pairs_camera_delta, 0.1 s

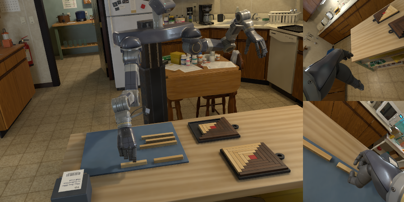R -73 243 1152, 12 92 38, 15 36 -92, 11, tips 18 28 107, 18 65 108, 6 44 74, -10 40 66, -21 39 60. L 597 -275 1629, 8 92 38, -42 -32 85, 96, tips 15 12 123, 21 -106 124, 4 -106 125, -13 -107 122, -28 -104 102. Base. Camera 696, -8 -92 -38

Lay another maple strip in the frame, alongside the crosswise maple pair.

R: position x=+0 y=+3 z=+2 thumb thumb_x=+0 thumb_y=+0 thumb_z=+0 index index_x=+0 index_y=+1 index_z=+0 middle middle_x=+0 middle_y=+1 middle_z=-1 ring ring_x=+0 ring_y=+0 ring_z=+0 little little_x=+1 little_y=+0 little_z=-1 | L: position x=+0 y=+0 z=+0 rotation rx=+0.0 ry=+0.0 rz=+0.1 | base forward=+0 left=+0 turn_left=+0.0
